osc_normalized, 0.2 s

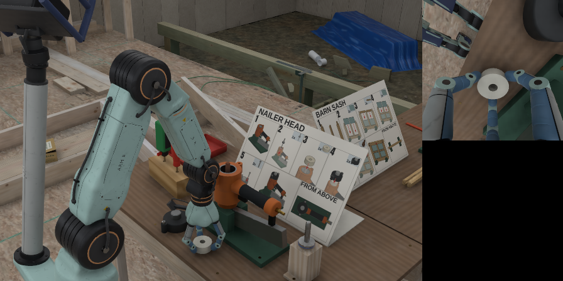R 297 26 21, 0 0 -100, 100 8 0, 48, tips 0 -31 146, 28 17 146, -28 16 146. Base. Camera -374 -888 971, 54 70 -48, 79 -61 -1

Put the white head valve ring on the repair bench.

[0.002, -0.001, -0.023, 0.000, 0.000, 0.000, 0.53, 0.000, 0.000, 0.000, 0.000, 0.000, 0.000, 0.000, 0.000, 0.000, 0.000, 0.000, 0.000]
